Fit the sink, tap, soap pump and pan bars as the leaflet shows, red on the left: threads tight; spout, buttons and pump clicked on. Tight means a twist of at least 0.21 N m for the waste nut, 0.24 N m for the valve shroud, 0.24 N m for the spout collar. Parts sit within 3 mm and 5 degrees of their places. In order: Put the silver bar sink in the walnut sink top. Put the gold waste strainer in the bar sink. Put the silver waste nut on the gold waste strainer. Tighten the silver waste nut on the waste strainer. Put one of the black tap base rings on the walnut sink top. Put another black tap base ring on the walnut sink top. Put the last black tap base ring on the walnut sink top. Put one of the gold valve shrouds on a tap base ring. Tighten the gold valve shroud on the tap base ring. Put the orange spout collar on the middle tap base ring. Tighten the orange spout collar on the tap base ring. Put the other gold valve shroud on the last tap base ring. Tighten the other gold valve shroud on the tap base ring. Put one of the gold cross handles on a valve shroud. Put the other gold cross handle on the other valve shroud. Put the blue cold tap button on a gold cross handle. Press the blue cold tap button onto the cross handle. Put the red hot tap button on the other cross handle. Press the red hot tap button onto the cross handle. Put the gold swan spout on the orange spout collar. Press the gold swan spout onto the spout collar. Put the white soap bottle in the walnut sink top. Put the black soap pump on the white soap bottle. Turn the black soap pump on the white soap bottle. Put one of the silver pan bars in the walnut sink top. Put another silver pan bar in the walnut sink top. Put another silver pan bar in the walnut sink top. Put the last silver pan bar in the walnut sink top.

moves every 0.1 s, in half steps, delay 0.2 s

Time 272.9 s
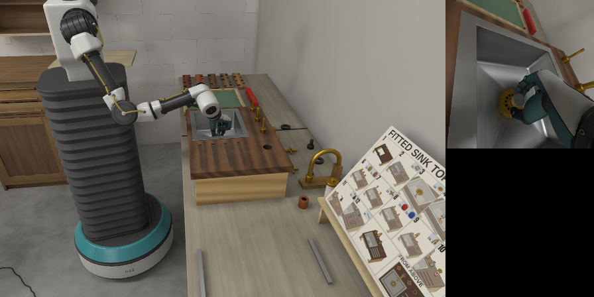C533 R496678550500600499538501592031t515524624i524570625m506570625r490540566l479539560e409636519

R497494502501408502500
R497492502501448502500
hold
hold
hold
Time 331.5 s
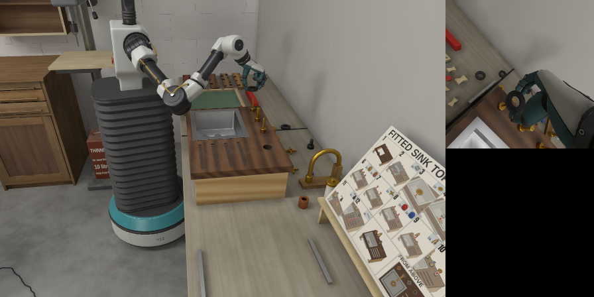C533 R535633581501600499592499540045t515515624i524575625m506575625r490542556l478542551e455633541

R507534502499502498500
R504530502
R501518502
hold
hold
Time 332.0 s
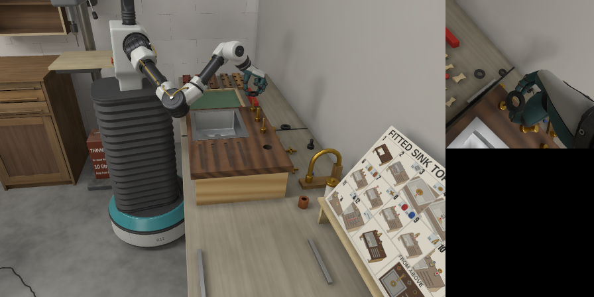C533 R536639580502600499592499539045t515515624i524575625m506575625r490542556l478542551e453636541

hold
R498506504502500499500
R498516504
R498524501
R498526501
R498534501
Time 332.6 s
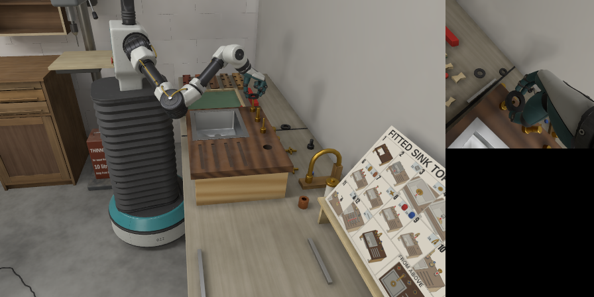C533 R536642580502600500592498539045t515515624i524575625m506575625r490542556l478542551e451636540

R500540503
R500540503
R498536504
R497528502
R498524501
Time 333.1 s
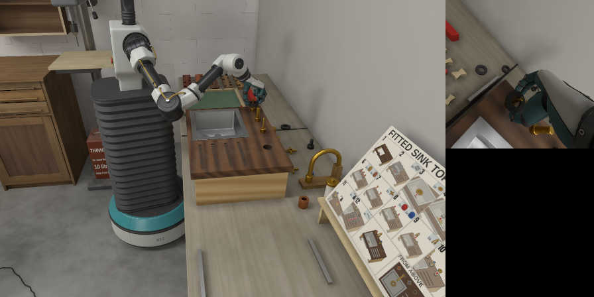C533 R537651580502600500592498539045t515515624i524575625m506575625r490542556l478542551e448639540

R498520501
R498518501
hold
R497502502
hold
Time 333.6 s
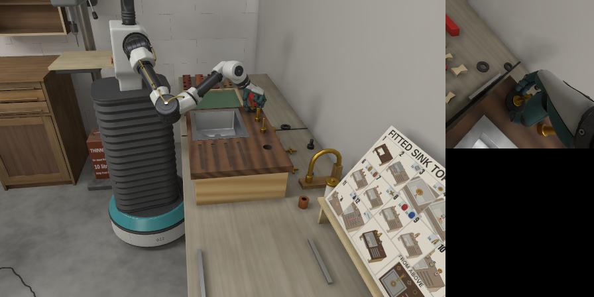C533 R537659580502600500592498539045t515515624i524575625m506575625r490542556l478542551e445642540

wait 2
R500496503t500505500i499498500m500497500
R500494503t500499500i500499500m500499500
R500488503t500498500i500502500m500502500
R498478501t500496500i500504500m500505500
R497462502t500495500i500508500m500507500r500499502l500499501
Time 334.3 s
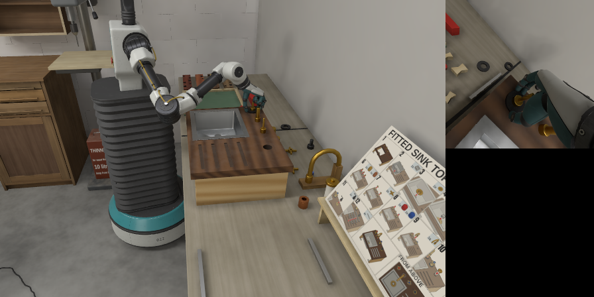C533 R537659580502600500592498539047t515514624i524576625m506576625r490542556l478542551e445642540

R498446501t500497500i500506500r500497503l501498505
R506420505m500503500r500499506l500499503
R518400511500502500500t501501500r500499504l501499505
R540402523500504500500r500500503l501499504
R557422535500506500500r500500502
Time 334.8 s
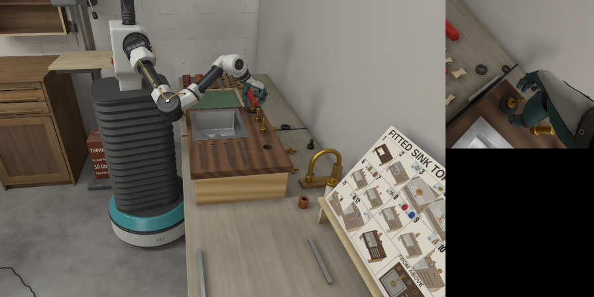C533 R537649580502600500592498539058t514509624i524583625m506583625r490540560l478540554e449639541

R573444547500508500500r500500502l500500502
R592466558498510501500r500500502
R600484572498512501500r500500502l500500501
R590494590498516501500r500500502
R557498602498520501500
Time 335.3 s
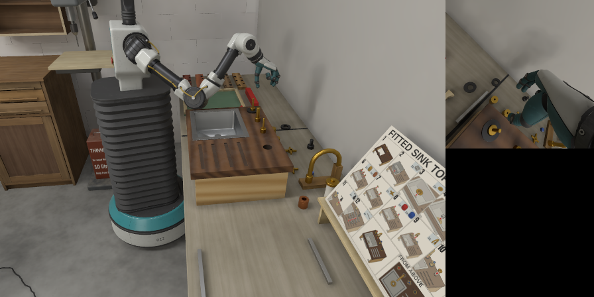C533 R552632589502600501594498533058t515510624i524583625m506583625r490540564l478539559e474641574

R504500612497520500500
R462518606497518500500
R443552591500516500500
R451586565500512500500
R469612539500508500500
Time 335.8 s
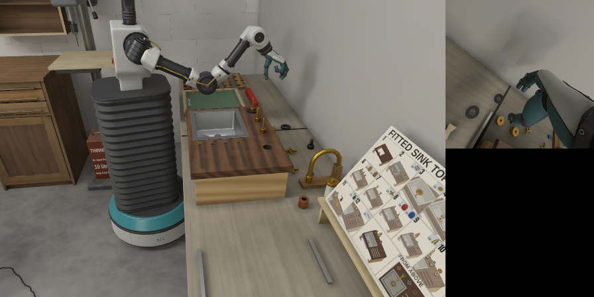C533 R562632613501600500598499520058t515510624i524583625m506583625r490540566l479539559e480638606

R483626518
R492632506
R497626502
R497620502
R497604502
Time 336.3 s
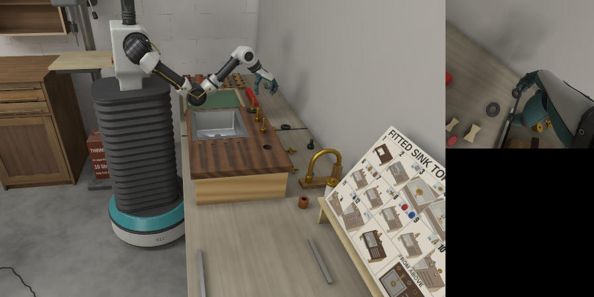C533 R554660622500600500599500513058t515510624i524583625m506583625r490540566l479539559e466657612

R497578502
R498548501
R498520501
hold
hold
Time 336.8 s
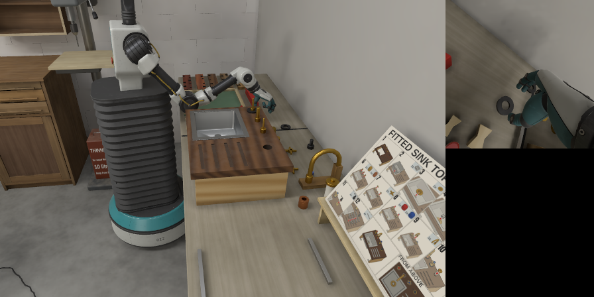C533 R554683623500600500599500513058t515510624i524583625m506583625r490540566l479539559e457665610

hold
hold
R497496500
R499494498
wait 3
R497520502t500498500i500502500m500502500
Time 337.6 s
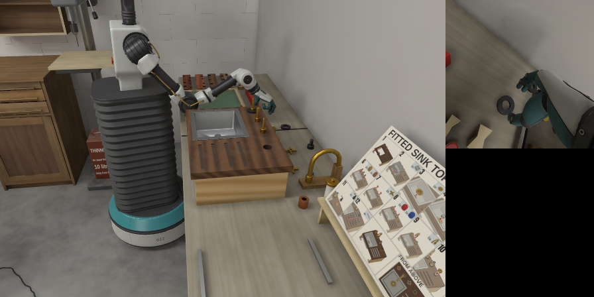C533 R555684622500600500599500513058t515510624i524583625m506583625r490540566l479539559e457665609

R497542502
R495556504m500502500
R497548502500500500500
R497540502
R497526500
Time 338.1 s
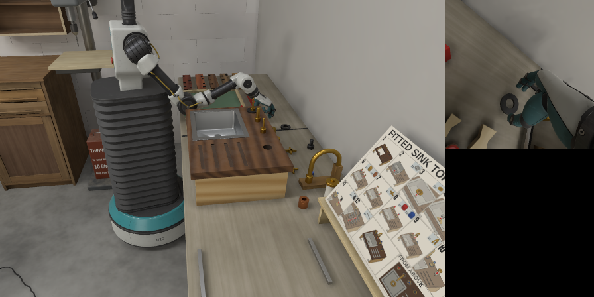C533 R554689622500600500599500513061t515509624i524585625m506585625r490540566l479539559e455667609

R497512500
R497502500
R497502500
hold
hold
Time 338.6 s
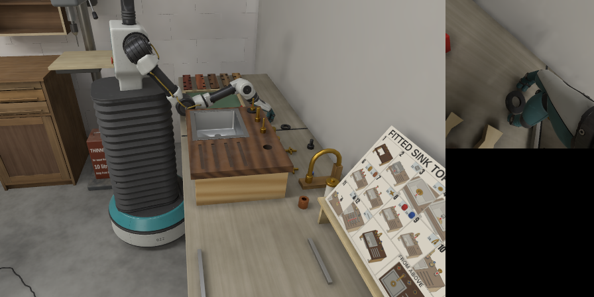C533 R554697623501600500599499513061t515509624i524585625m506585625r490540566l479539559e454668609

R497500500t500505500i500495500m500495500
hold
R497498500i500495500
Rt500505500i500495500m500495500
Rt500505500i500495500m500495500
Ri500495500m500495500
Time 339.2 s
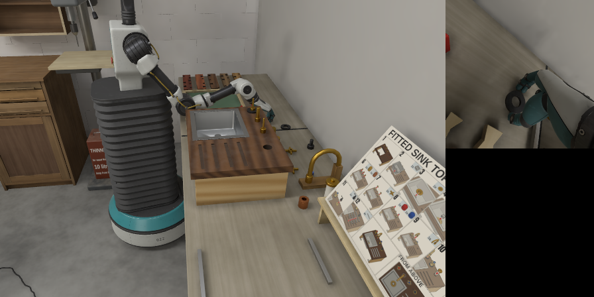C533 R554697623500600500599500513054t515511624i524580625m506581625r490540566l479539559e454668609

Rt500505500i500495500m500495500
Rt499500500i499500500m500495500
Rt500502500i499499500m500499500
Rt500507499i499497499m500499499r500500499l500500499
Rt501511499i500495499m500497499r500500497l501500497
hold
Rt501511499m500496499r500500497l501501497
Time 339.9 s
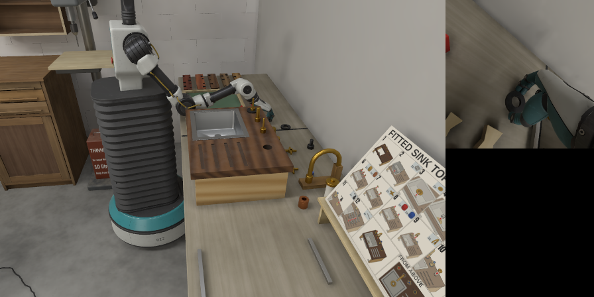C533 R554697622500600500599500513047t515513624i523575625m506575625r490540566l479539559e454668609

R498494501i500495500m500495499r500500497l500500498
R498488501r500500497l500500498
R498480501t500510499r500500497l500500498
R498474501
R497462502i499495499r500501497l500501498
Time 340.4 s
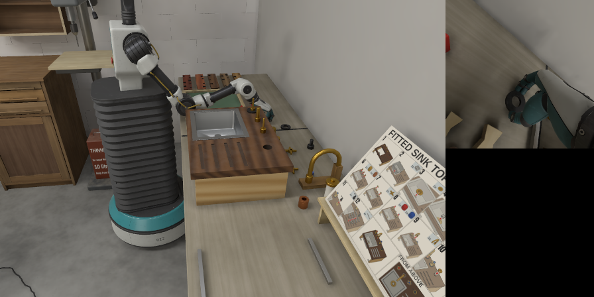C533 R554697622500600500599500513045t515514624i524575626m507575625r490540561l479540555e454668609

R497444502
R498416501
R498388501t501510499r499501499l500501498
R498370501
R498362501
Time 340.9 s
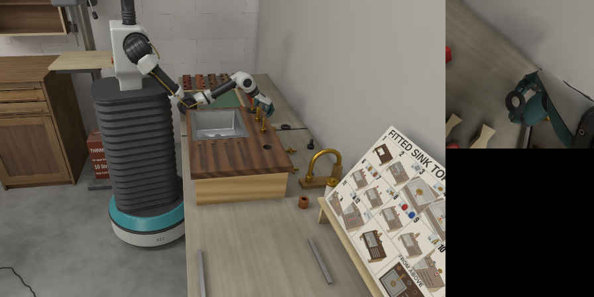C533 R554686623500600500599500513045t515514624i524574625m507575625r491541557l479541552e456666609

R497360500r500502499
R499360498
R506366485500504500500
R517372467500508500500
R531398439500514500500
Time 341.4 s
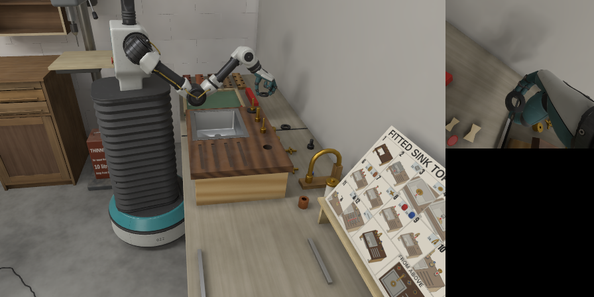C533 R554657622500600500599500513045t515514624i524574625m507575625r490542556l478542551e469654612

R548432411500520500500
R548466388498524501500
R534486376499526498500
R507494374499528498500
R479496373499530498500
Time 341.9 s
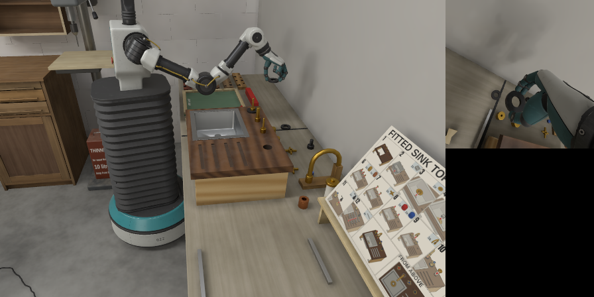C533 R562633608500600500600500502045t515514624i524574625m507575625r490543556l478542551e481637604

R450496377499528498500
R429496386499526498500
R417496397497524500500
R410496405498524501500
R415502421498520501500
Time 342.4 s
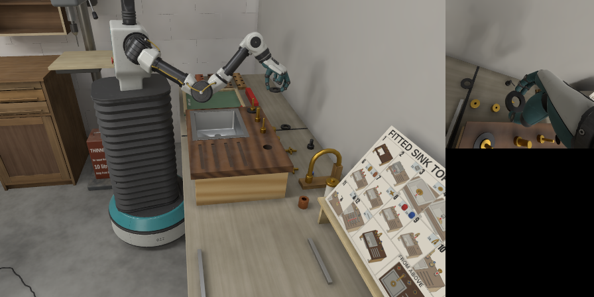C533 R560633577501600500598499479045t515514624i524574625m507575625r490543556l478542551e477640580

R431514439500514500500
R455528464500508500500
R476536485
R492532499
hold
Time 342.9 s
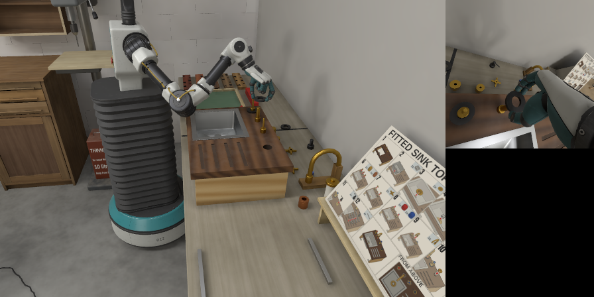C533 R541636556501600498593499463045t515514624i524574625m507575625r490543556l478542551e458639547

R500502503
hold
hold
R498506501501500502500
R500516500
R498524501
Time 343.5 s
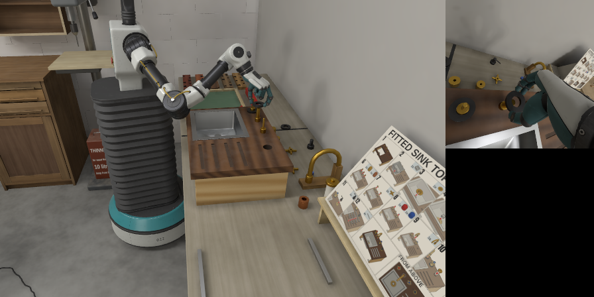C533 R540640555500600498593499462045t515514624i524574625m507575625r490543556l478542551e454638544

R498526501
R498534501
R498540501
R497542502
R497536502
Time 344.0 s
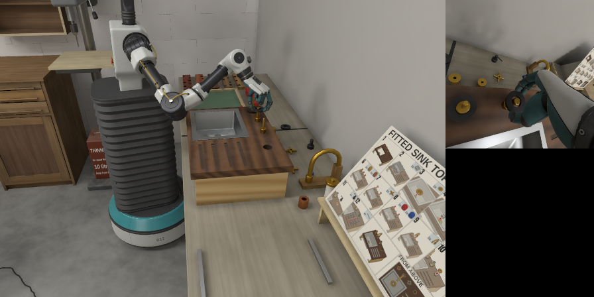C533 R540646555500600499593500462045t515514624i524574625m507575625r490543556l478542551e451640543

R498528501
R500522503
R498520501
R498516501
R498508501
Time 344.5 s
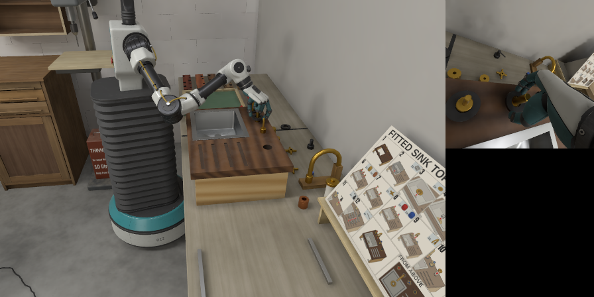C533 R540656555500600499593500462045t515514624i524574625m507575625r490543556l478542551e447643542

hold
hold
hold
Rt501505500i500498500m500498500
R498494501t500499500i500499500m500499500
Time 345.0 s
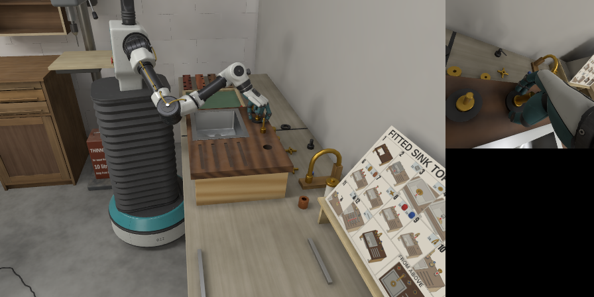C533 R540659555500600499593500462045t515514624i524574625m507575625r490543556l478542551e447644542

R498486501t500498500i500502500m500502500
R498476501t500496500i500504500m500504500
R497460502t500495500i500509500m500508500r500499502l500499501
R500442503t500498500r500497503l500498505
R512414509500498500500r500498506l500499504
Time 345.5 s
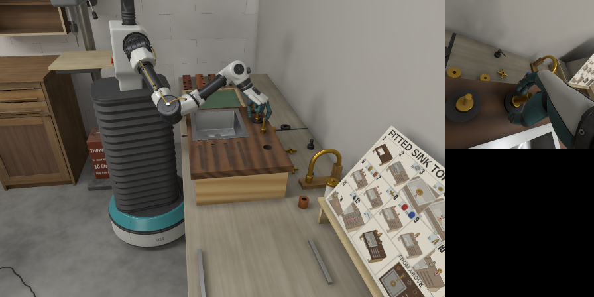C533 R540657555500600499593500462052t515511624i524577626m507578625r490543556l478542551e447643542

R526396515500496500500r500499504l501498504
R552404529500492500500t500501500l501499504
R573424540500490500500r500500502l501499504
R591452551500486500500r500500502l500501503
R607474559500484500500r500500502l500500502
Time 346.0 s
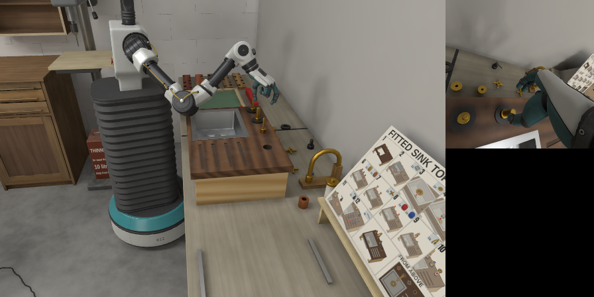C533 R547637558500600500594500466058t515510624i524584626m507583625r490540562l479539557e462641554

R613502563499482498500r500500502
R611528561499484498500r500500502
R589562548499488498500r500500502
R559592531499492498500
R528598514
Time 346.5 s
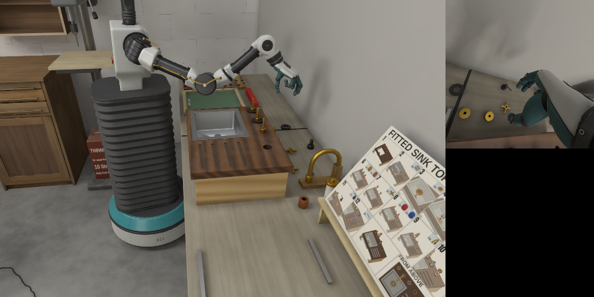C533 R574636573499600500598501479058t515510624i524584626m507583625r490540565l478539560e483631585

R508580504
R497548500
hold
hold
R498496501
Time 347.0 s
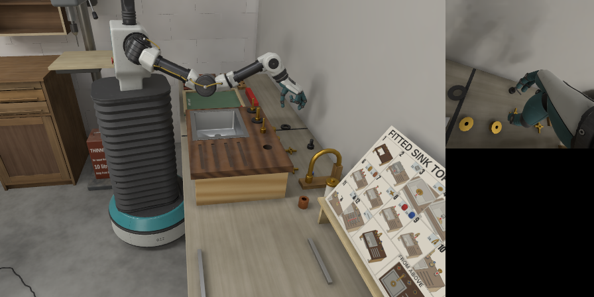C533 R579654576499600500598501481058t515510624i524584626m507583625r490540566l478539560e482634589

hold
hold
B501502499
B505510498
B509521496
B512527496
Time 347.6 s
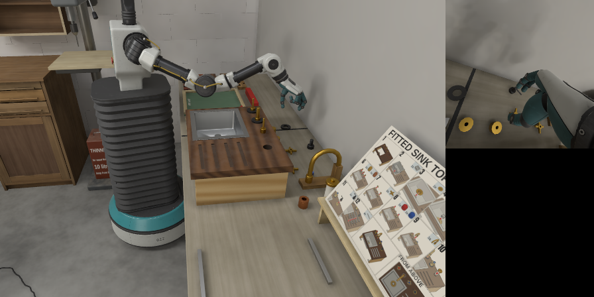C533 R579654576500600500598500481058t515510624i524584626m507583625r490540566l478539560e482635590

B510523497
R497496502
hold
hold
R496498491502498499500
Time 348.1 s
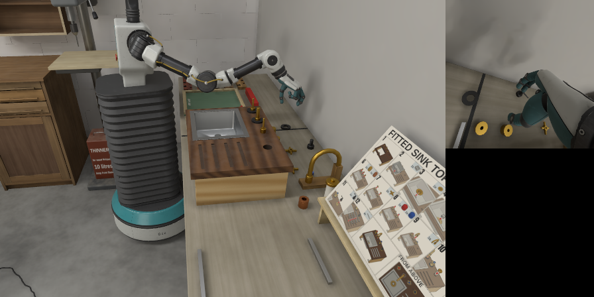C533 R580654588500600499598500480058t515510624i524584626m507583625r490540566l478539560e482635600

hold
hold
R497494510
R497496500
hold
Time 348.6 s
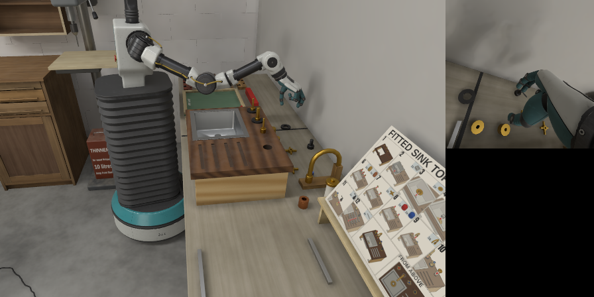C533 R580654584500600500598500481058t515510624i524584626m507583625r490540566l478539560e482635599

hold
hold
R500516520500496500500t500498500i500502500m500502500
R504540542500492500500
R509572566500486500500
